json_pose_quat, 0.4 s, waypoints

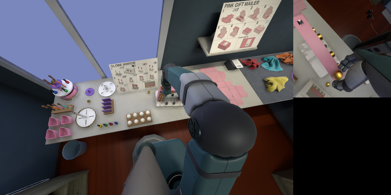R 132 551 281, -4 60 -80, 5 -80 -60, 36, tips 15 20 124, 24 71 125, 6 72 125. Base. Head 80 67. Camera -50 230 913, 7 38 -92, 99 -17 0
{"arm": {"position": [0.132, 0.551, 0.281], "rotation": [0.316, -0.948, -0.033, 0.011], "gripper": 0.036, "thumb": [0.015, 0.020, 0.124], "index": [0.024, 0.071, 0.125], "middle": [0.006, 0.072, 0.125]}, "base": [0.000, 0.000, 0.000], "head": [1.398, 1.169]}

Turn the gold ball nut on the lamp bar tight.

{"arm": {"position": [0.136, 0.553, 0.288], "rotation": [0.292, -0.881, -0.352, 0.118], "gripper": 0.038, "thumb": [0.015, 0.021, 0.125], "index": [0.023, 0.074, 0.126]}, "head": [1.397, 1.169]}
